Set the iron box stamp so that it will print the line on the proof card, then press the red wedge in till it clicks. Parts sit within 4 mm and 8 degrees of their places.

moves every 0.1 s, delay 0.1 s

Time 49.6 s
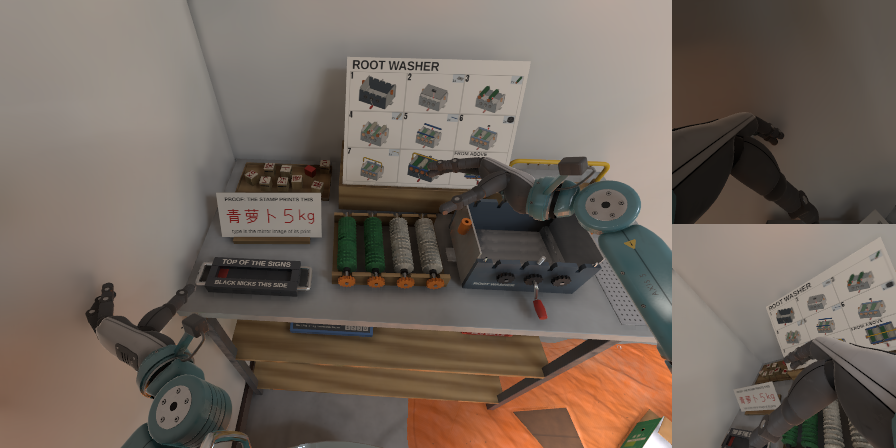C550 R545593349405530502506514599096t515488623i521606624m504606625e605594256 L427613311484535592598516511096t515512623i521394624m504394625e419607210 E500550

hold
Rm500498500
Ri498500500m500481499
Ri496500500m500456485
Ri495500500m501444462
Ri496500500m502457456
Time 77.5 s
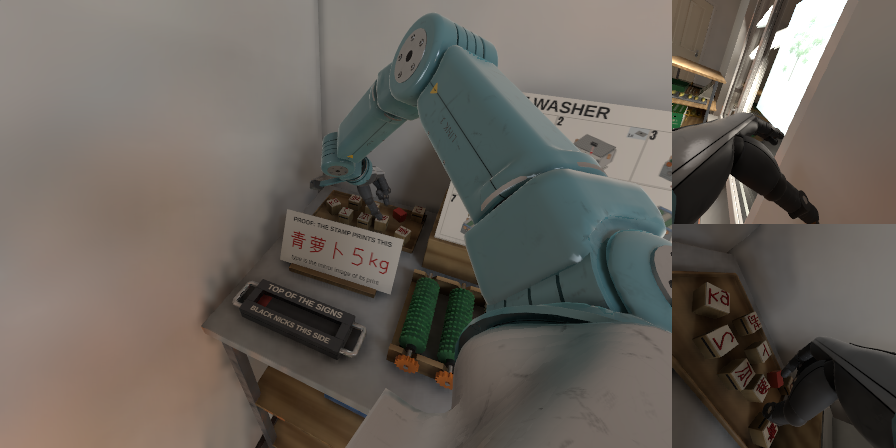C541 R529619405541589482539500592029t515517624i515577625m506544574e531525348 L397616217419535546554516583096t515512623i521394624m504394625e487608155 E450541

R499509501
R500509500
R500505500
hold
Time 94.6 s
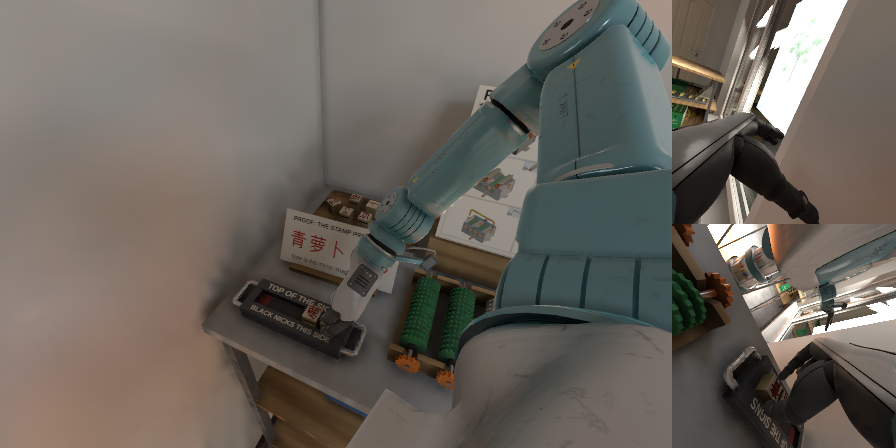C541 R499621329459589520456500410025t515518624i515573625m507544565e568519341 L397616217419535546554516583096t515512623i521394624m504394625e488607155 E450541

R504457513501515501500i500501500m499500506
R506456521501525502500
R508463527501530503500m500500504
R508472531502532503500
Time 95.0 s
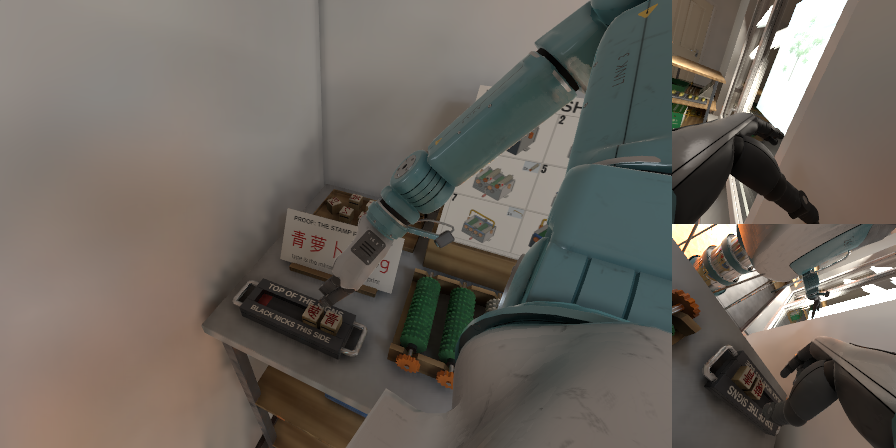C541 R501602336464588531435501424029t515517624i515577626m506543573e577503327 L397616217419535546554516583096t515512623i521394624m504394625e487607155 E450541

R508480534502532503500
R509485536503532502500
R509490537503532501500
R509493539503532501500
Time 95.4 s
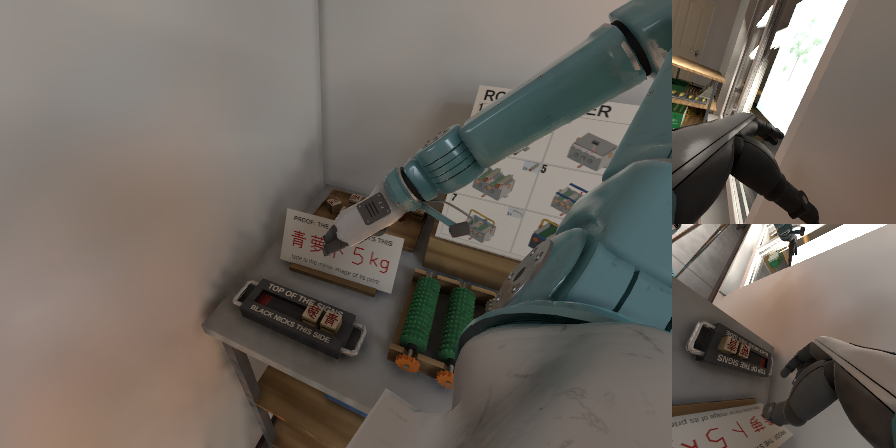C541 R505595349477586546410500456029t515517624i515577626m506543574e584502321 L397616217419535546554516583096t515512623i521394624m504394625e487607155 E450541

R510496542504532501500
R511499544504532500500
R511503548504532500500
R512507552503531500500
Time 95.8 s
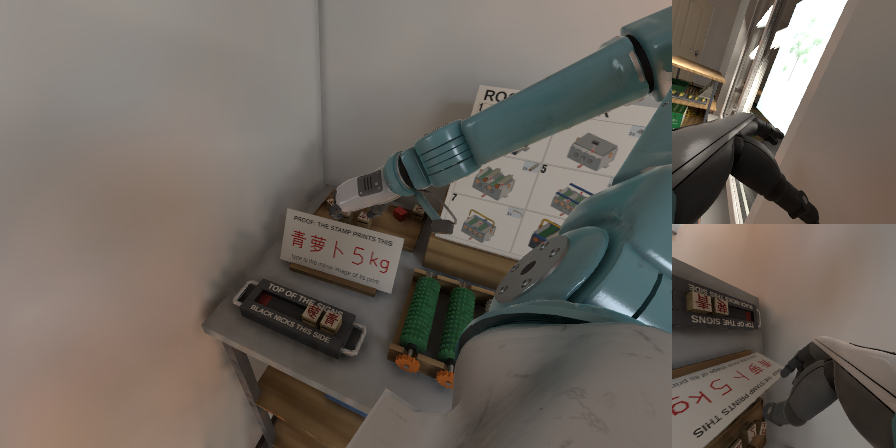C541 R511593369504583555400500508029t515517624i515577626m506543574e588512323 L397616217419535546554516583096t515512623i521394624m504394625e487607155 E450541

R513512557503529499500
R514516560503525499500
R515522559502516499500
R516526557
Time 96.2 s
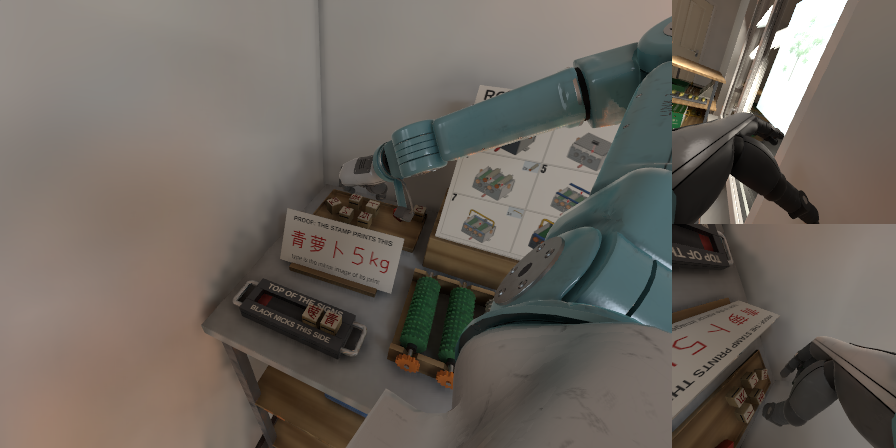C541 R517597390524582552410500543029t515517624i515577626m506543574e586523330 L397616217419535546554516583096t515512623i521394624m504394625e488607155 E450541

R515531552
R513534545
R509535534
R506533524
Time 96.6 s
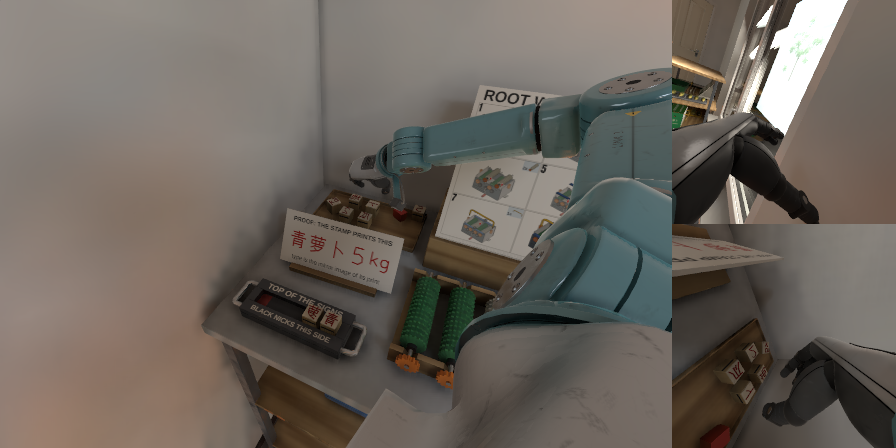C541 R524611413528582551412500548029t515517624i515577626m506543574e582543336 L397616217419535546554516583096t515512623i521394624m504394625e487607155 E450541

R503527514
R501520507
R500511502501500500500
hold
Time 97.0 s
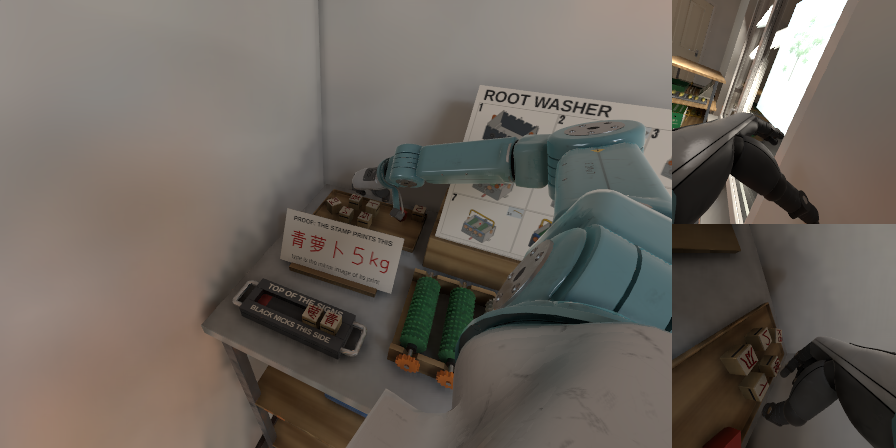C541 R525622418528581551412500547029t515517624i515577626m506543574e580552337 L397616217419535546554516583096t515512623i521394624m504394625e487607155 E450541

hold
hold
R499503498t500505500i500495500
R499507496i501494499m500500499
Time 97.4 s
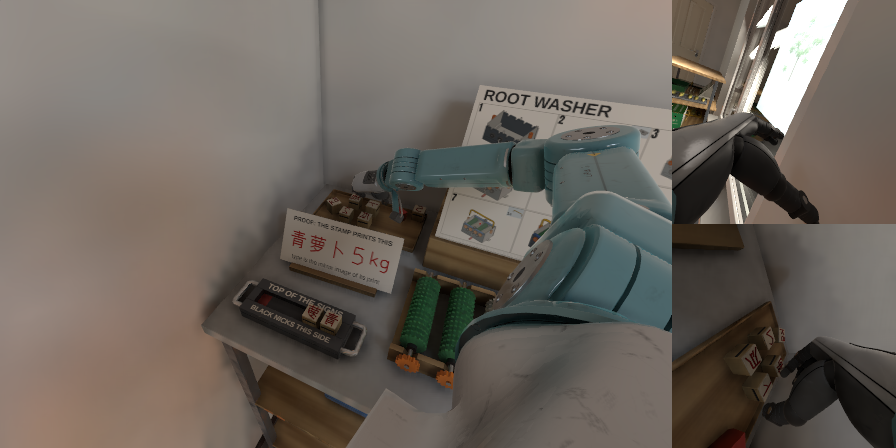C541 R525622418527581552412500548029t515517624i515577626m506543574e580552337 L397616217419535546554516583096t515512623i521394624m504394625e487607155 E450541

R499511497t500502500i500497500m500501500
R499511499t500502500i500496500m500500499
R500511500t501509498i501490498m500500498
R500509500t500503499i500497499m500499500
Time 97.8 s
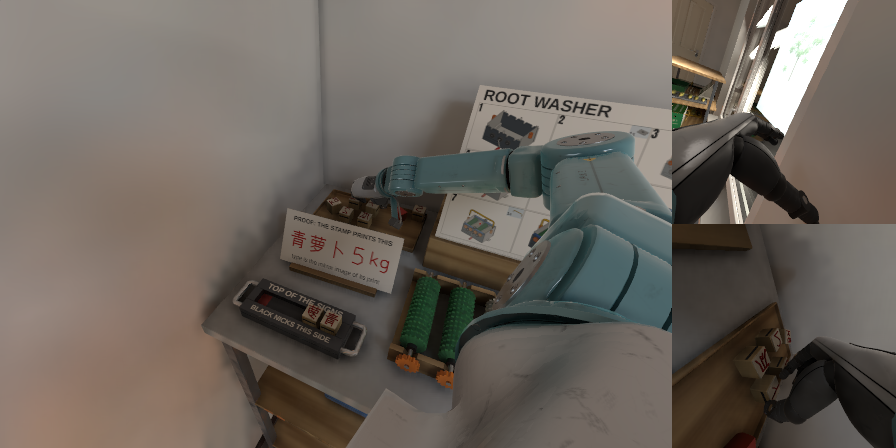C541 R524626417527581552412499547023t515520624i515573626m506544574e579554337 L397616217419535546554516583096t515512623i521394624m504394625e487607155 E450541

R500506500t500499500i499502500m500500501
Ri499505501
hold
Rt500499500
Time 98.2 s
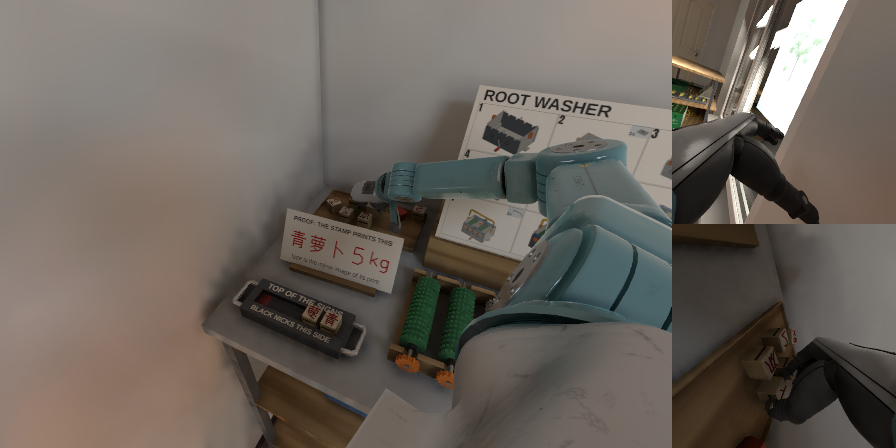C541 R524628417527581552412499547021t515522624i515572625m506544574e579556337 L397616217419535546554516583096t515512623i521394624m504394625e488607155 E450541

Rt500503500i500497500
Rt500505500i500495500
R500501500i500495500
Rt500504500i500495500
R500502500t501500500i500499500
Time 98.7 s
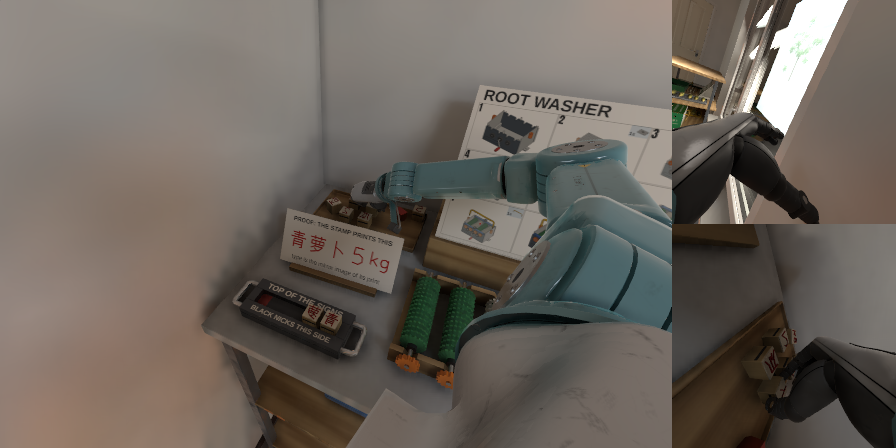C541 R524629417527581552412499547016t515525624i515568626m506544574e579557337 L397616217419535546554516583096t515512623i521394624m504394625e487607155 E450541

Rt501507499i501492498m500500499
Rt501514496i502485495m500500497
Rt502519495i503481494
Rm500500497
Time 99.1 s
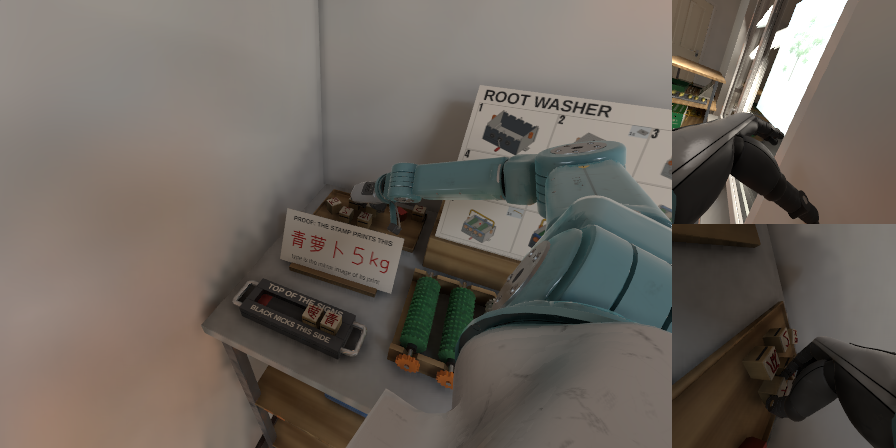C541 R524629417527581552412499547014t515526624i515566625m506544573e579557337 L397616217419535546554516583096t515512623i521394624m504394625e488607155 E450541

R500498500t502519495m500500497
R500491500i502482494m500500497
R500482500m500500497
R499470498500501500500
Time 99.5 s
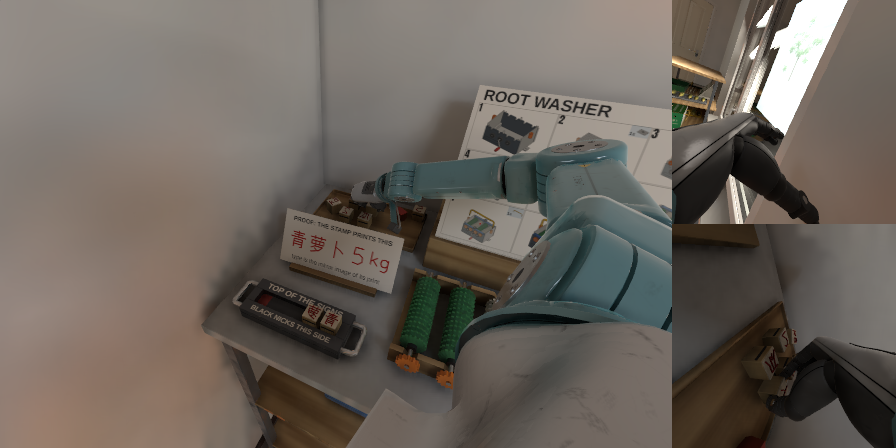C541 R524628417528581552412500548013t515527624i516566625m506544569e579556337 L397616217419535546554516583096t515512623i521394624m504394625e488607155 E450541

R497461495500502500500m500500497
R492453487500508500500
R486450478500515500500
R480452468500521500500m500500497
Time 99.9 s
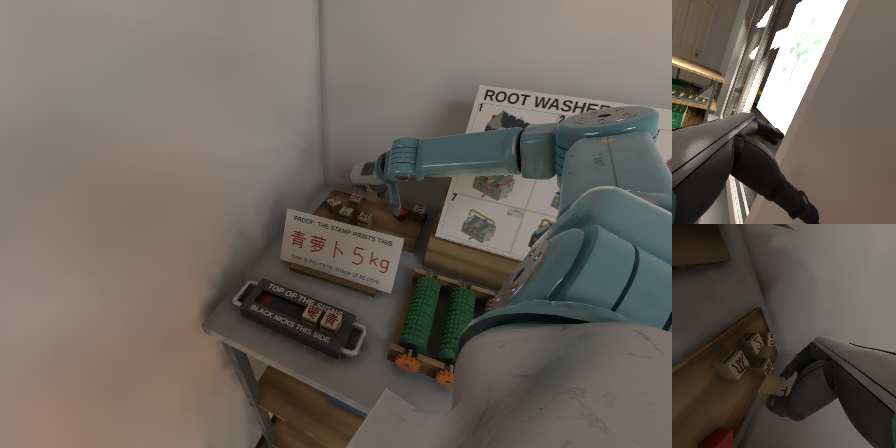C541 R522610413532581549416499554013t515527624i515566625m506544566e582543336 L397616217419535546554516583096t515512623i521394624m504394625e487607155 E450541

R476459460500525500500
R473468454500527500500
R472475454500526500500m500501499
R478484465499519500500
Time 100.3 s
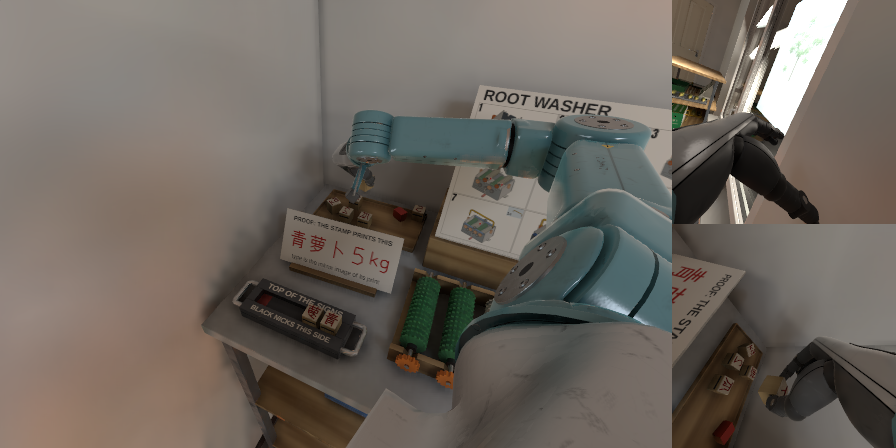C541 R513593396546581536440499580013t515527624i515566625m507544563e573558340 L397616217419535546554516583096t515512623i521394624m504394625e487607155 E450541

R486493479499512500500
R492498486500508499500
R493499488500506499500
R492499488500506500500
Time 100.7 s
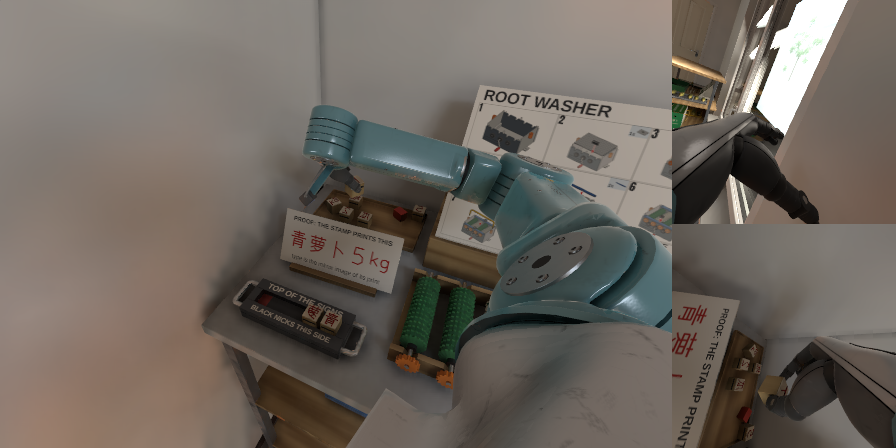C541 R507590386552581527455499589014t515527624i515566625m506545563e563566342 L397616217419535546554516583096t515512623i521394624m504394625e487607155 E450541

R492498488500507500500e484505504
R492498488500506500500e485496506
R489497488500505500500e489479510
R491497487500506500500e491463513
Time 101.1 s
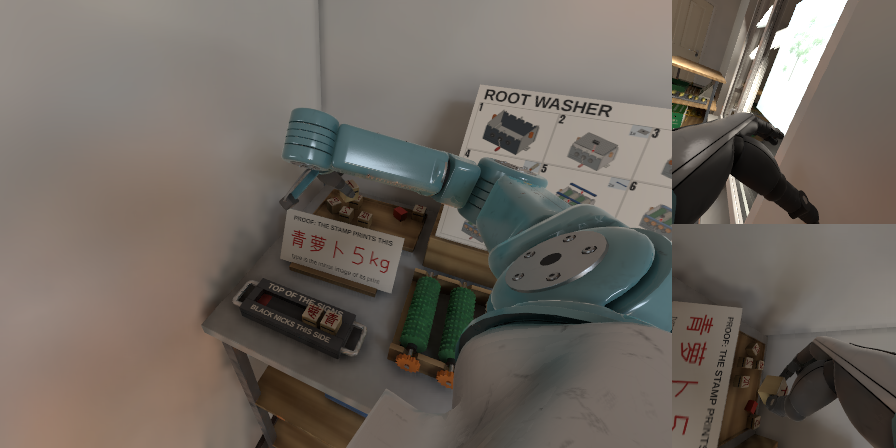C541 R505589381554581523462499593014t515527624i515566625m506545563e559566343 L397616217419535546554516583096t515512623i521394624m504394625e488607155 E450541

R494499487499507500500e491458512
R494501487499508500500e489460510
R493501488499508500500e485465507
R493501487499507500500e484469505
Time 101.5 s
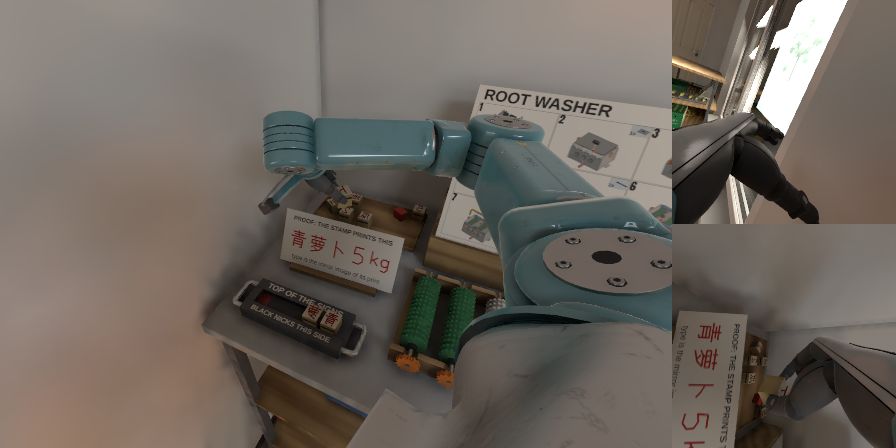C541 R501589375556581517473499596014t515527624i515566625m506545563e553547348 L397616217419535546554516583096t515512623i521394624m504394625e488607155 E450541

R493500487500507500500e483472504
R493500487500508500500e482476503
R492500487500508500500e479477501
R490502483500509500500e475478500
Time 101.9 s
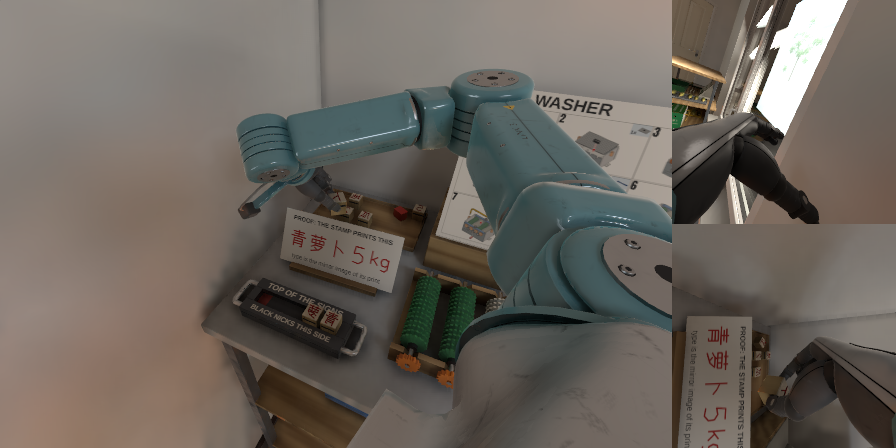C541 R498588369557581510484499599014t515527624i515566625m506545563e545536349 L397615217419535546554516583096t515512623i521394624m504394625e488607155 E450541

R482507469499516500500t501519494i503482495e456474498
R474514457499524500500e438476493
R471522453500528500500e433484488
R474531455500527500500e438493484
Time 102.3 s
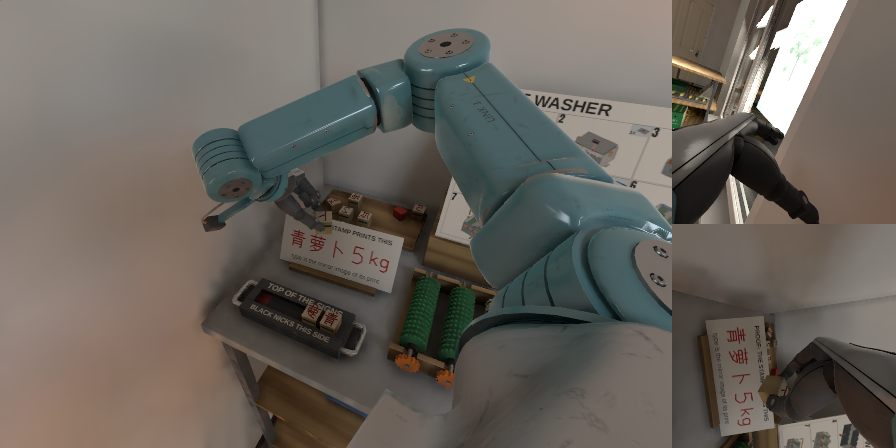C541 R491592358558581498505500600013t515527624i515566625m506545563e529529348 L397616217419535546554516583096t515512623i521394624m504394625e488607155 E450541

R480539463500524500500e449509485
R484542472500520500500e462520488
R490542482499513500500
R494536491499506501500
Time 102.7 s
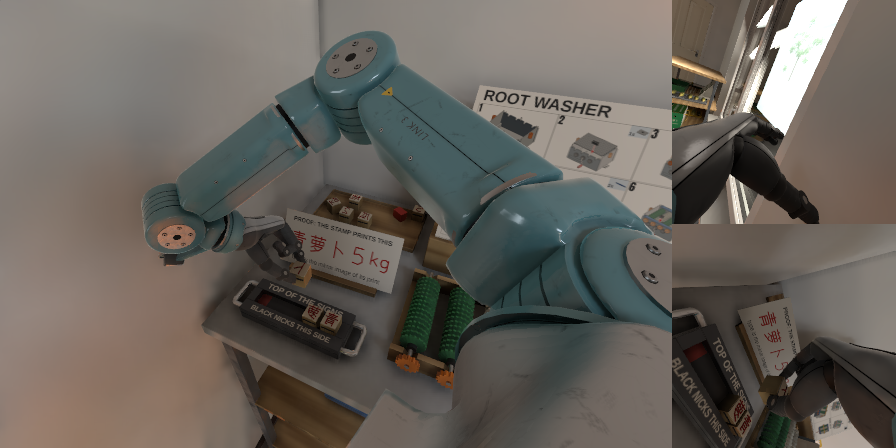C541 R481609340554581477541499591013t515527624i516567625m506545563e505534342 L397616217419535546554516583096t515512623i521394624m504394625e488607155 E450541

R498528497
R500519499
R500510500
hold
